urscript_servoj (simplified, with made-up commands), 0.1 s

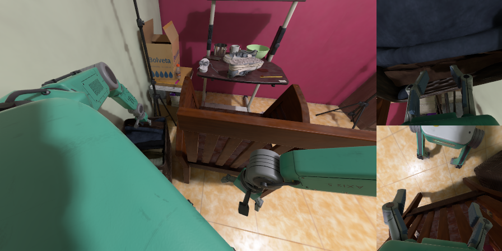R joints 104 -3 52 110 90 50 -71, 328 10 642, 0 0 -100, 0 100 0, 116. L joints 76 61 25 58 -31 -10 5, 374 770 440, 22 19 -96, -65 76 0, 49. Torso joints 161. Base. Head 43 47. Camera 101 59 1163, 50 46 -74, 68 -73 0
right: servoj([1.8073, -0.0491, 0.9125, 1.9284, 1.5778, 0.8646, -1.2477])
right: rq_move(0)
left: servoj([1.3189, 1.0674, 0.4314, 1.0153, -0.5373, -0.1754, 0.0930])
left: rq_move(148)
set_torso([0.161])
set_base([0.000, 0.000, 0.0000])
set_head([0.7516, 0.8214])

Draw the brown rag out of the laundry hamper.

left: servoj([1.2752, 1.0635, 0.4785, 0.9803, -0.5270, -0.1896, 0.0733])
set_base([0.000, 0.000, 0.0001])
set_head([0.7500, 0.8237])
